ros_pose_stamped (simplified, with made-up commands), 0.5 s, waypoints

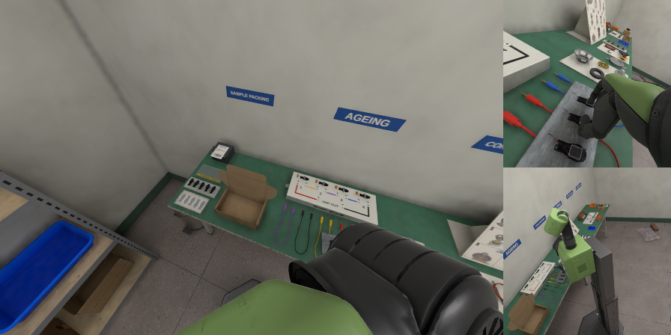R 72 -554 25, 17 -17 -97, -63 -77 3, 15, tips 17 25 107, 17 69 108, 6 43 74, -10 40 66. Base. Camera 119 -34 857, 57 -28 -77, -44 -90 0
pose: {position: {x: 0.0720, y: -0.5542, z: 0.0251}, orientation: {x: 0.935, y: -0.332, z: 0.110, w: 0.052}}
gripper: {position: 0.0154}
thumb: {thumb_x: 0.0172, thumb_y: 0.0255, thumb_z: 0.1067}
index: {index_x: 0.0172, index_y: 0.0686, index_z: 0.1077}
middle: {middle_x: 0.0057, middle_y: 0.0432, middle_z: 0.0742}
ring: {ring_x: -0.0098, ring_y: 0.0402, ring_z: 0.0664}
base: {forward: 0.0000, left: 0.0000, turn_left: 0.000}

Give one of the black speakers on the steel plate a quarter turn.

pose: {position: {x: 0.0535, y: -0.5792, z: 0.0265}, orientation: {x: 0.951, y: -0.289, z: 0.103, w: 0.045}}
gripper: {position: 0.0144}
thumb: {thumb_x: 0.0172, thumb_y: 0.0258, thumb_z: 0.1063}
index: {index_x: 0.0169, index_y: 0.0680, index_z: 0.1079}
middle: {middle_x: 0.0057, middle_y: 0.0432, middle_z: 0.0741}
ring: {ring_x: -0.0098, ring_y: 0.0402, ring_z: 0.0665}
base: {forward: 0.0000, left: 0.0000, turn_left: 0.001}
